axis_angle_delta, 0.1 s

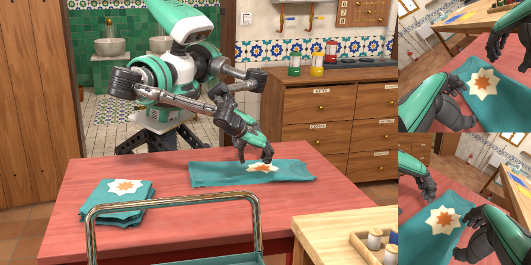R 565 -272 91, -10 19 -98, 73 68 6, 56, tips 15 11 124, 21 83 126, 4 82 125, -12 83 122, -28 86 109. L 483 -159 81, 12 -18 -98, -94 -33 -5, 56, tips 15 -11 124, 21 -83 125, 4 -83 125, -13 -83 122, -28 -85 110. Base. Camera 1051 -1360 644, -50 78 -36, 84 53 -1

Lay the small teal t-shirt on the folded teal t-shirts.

right position: -0.5 0.7 -1.4; rotation: -0.01 0.03 1.00 3.2; gripper: 5.7; thumb: 0.0 0.0 0.0; index: 0.0 -0.1 0.0; middle: 0.0 0.0 0.0; ring: 0.0 -0.1 0.0; little: 0.0 -0.1 0.0
left position: 0.5 -0.6 -1.4; rotation: 0.02 0.01 1.00 1.9; gripper: 5.7; thumb: 0.0 0.0 0.0; index: 0.0 0.0 0.0; middle: 0.0 0.0 0.0; ring: 0.0 0.1 0.0; little: 0.0 0.0 0.0
